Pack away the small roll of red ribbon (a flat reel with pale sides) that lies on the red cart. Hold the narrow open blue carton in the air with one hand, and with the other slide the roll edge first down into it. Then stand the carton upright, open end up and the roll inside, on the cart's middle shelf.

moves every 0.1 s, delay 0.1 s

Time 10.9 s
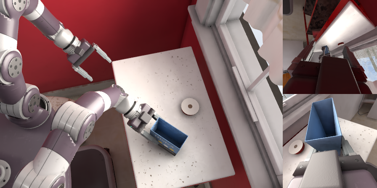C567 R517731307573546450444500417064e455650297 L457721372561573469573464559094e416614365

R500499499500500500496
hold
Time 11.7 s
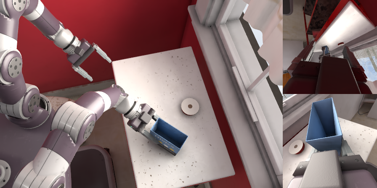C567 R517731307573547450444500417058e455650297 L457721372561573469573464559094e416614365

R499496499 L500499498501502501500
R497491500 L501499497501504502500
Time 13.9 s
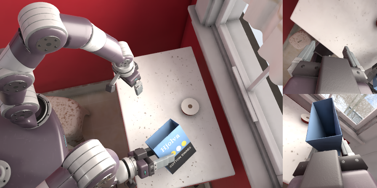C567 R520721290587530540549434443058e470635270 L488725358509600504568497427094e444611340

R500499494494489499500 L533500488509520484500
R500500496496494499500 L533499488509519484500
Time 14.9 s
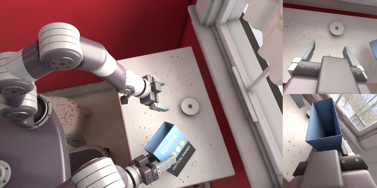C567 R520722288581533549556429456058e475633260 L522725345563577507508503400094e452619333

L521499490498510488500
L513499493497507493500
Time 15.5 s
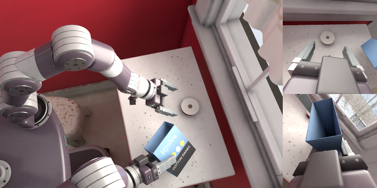C567 R520722288581533549556429456058e475634261 L530725340574567495493500400094e457624335

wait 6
L499499501
hold
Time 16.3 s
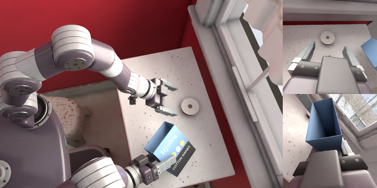C567 R520722288581533549556429456058e475634261 L530725341574567495493500400094e457624336

L499498501
hold
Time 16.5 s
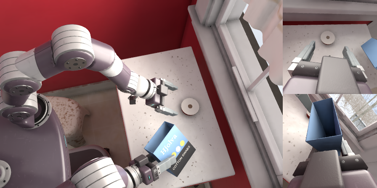C567 R520722288581533549556429456058e475634261 L530725341574567495493500400094e457624336

hold
hold
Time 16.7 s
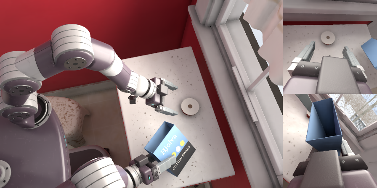C567 R520722288581533549556429456058e475634261 L530725341574567495493500400094e457624336

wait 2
L503503500500500499489
L508509501
L515517502
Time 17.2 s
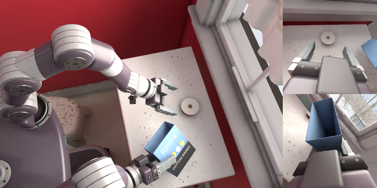C567 R520722288581533549556429456058e475634261 L531726341574567495493500400090e458625336

L522523503
L526526502501500500500
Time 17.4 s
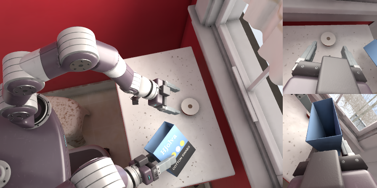C567 R520722288581533549556429456058e475633261 L534729342575566495493500400083e461628337

L527527501
L523523499
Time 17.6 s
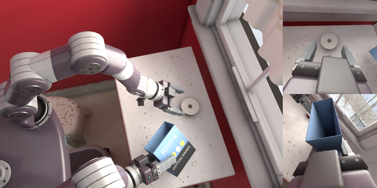C567 R520722288581533549556429456058e475633261 L539735342574567495493500400083e466634337

L519518499500500500500
L514512499
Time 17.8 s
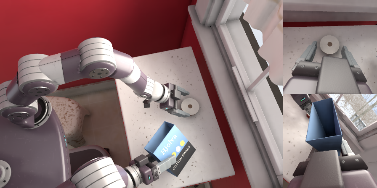C567 R520722288581533549556429456058e475633261 L545741342574567495493500400083e470640337

L510508499
L506504499
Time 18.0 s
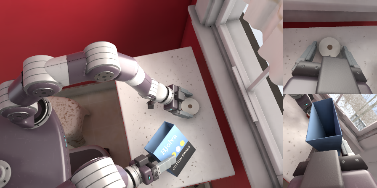C567 R520722288581533549556429456058e475633261 L548744342574567495493500400083e472644337

L504502499
hold
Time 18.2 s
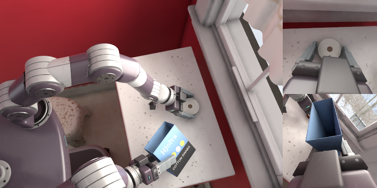C567 R520722288581533549556429456058e475633261 L550745342574567495493500400083e473646337

hold
hold
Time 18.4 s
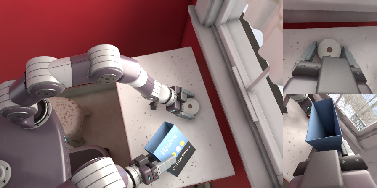C567 R520722288581533549556429456058e475633261 L550745342574567495493500400083e473646337

hold
hold
L499499499
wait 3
L499498500500500500496
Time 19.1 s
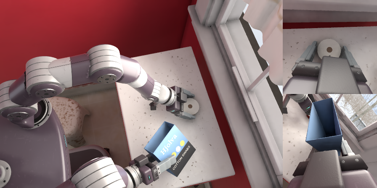C567 R520722288581533549556429456058e475633261 L550745342574567495493500400083e473646337

hold
L499498500500500500496
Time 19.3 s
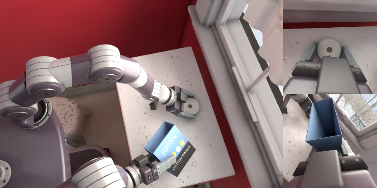C567 R520722288581533549556429456058e475633261 L550745342574567495493500400079e473646337

hold
L499499500500500500496
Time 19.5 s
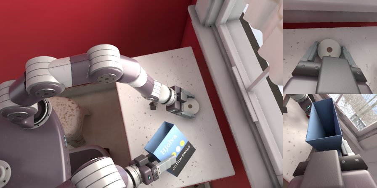C567 R520722288581533549556429456058e475633261 L550745342574567495493500400075e473646337

hold
L499499500500500500496
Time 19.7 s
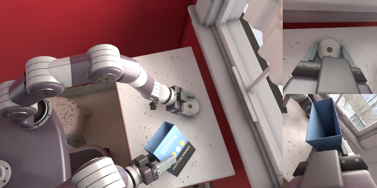C567 R520722288581533549556429456058e475633261 L550745342574567495493500400071e473646337

hold
L499499499500500500496
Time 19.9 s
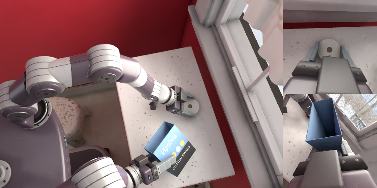C567 R520722288581533549556429456058e475633261 L550745342574567495493500400068e473646337

hold
L499499500500500499496
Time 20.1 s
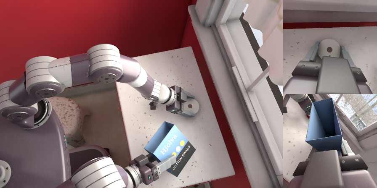C567 R520722288581533549556429456058e475633261 L550745342574567495493500400067e473646337

L499499500
L499499500500500500500
